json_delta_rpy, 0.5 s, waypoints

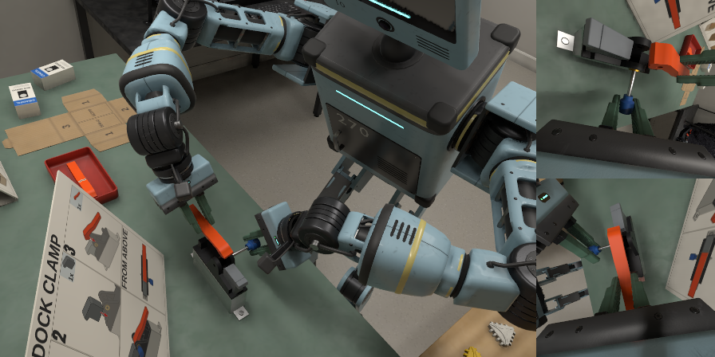R 556 -86 130, -17 37 -91, 96 -16 -24, 19. L 495 -4 88, 6 -62 -78, -14 -78 61, 20. Base. Camera 910 318 772, -58 -43 -69, -68 73 11

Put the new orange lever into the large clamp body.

{"right": {"position": {"x": 3.9, "y": -2.3, "z": -9.4}, "rotation": {"roll": 0.2, "pitch": 0.2, "yaw": 0.0}, "grip": 0.00}, "left": {"position": {"x": 0.2, "y": -0.2, "z": -0.1}, "grip": 0.00}}
